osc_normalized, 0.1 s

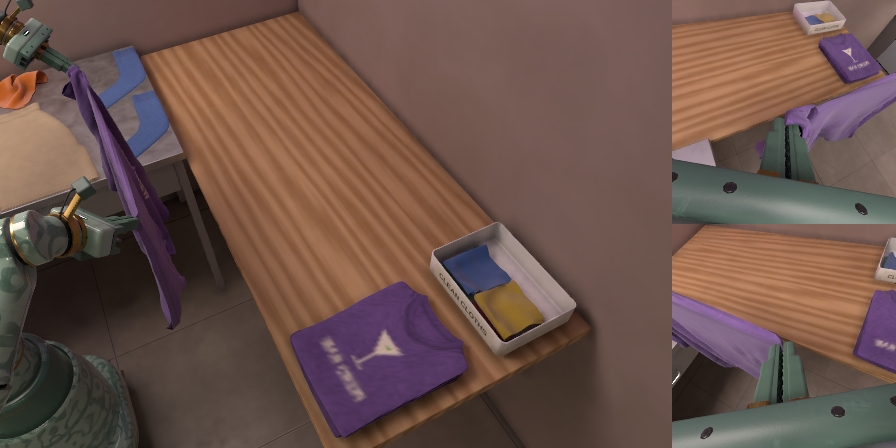R 485 -268 1265, 63 45 -63, 58 -82 0, 2. L 480 231 1292, 63 -44 -64, -57 -82 0, 2. Base. Camera 549 -996 1984, 27 58 -77, 89 -46 -3

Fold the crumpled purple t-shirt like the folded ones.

[0.000, 0.000, 0.000, 0.000, 0.000, 0.000, 0.97, 0.000, 0.000, 0.000, 0.000, 0.000, 0.000, 1.00, 0.000, 0.000, 0.000]
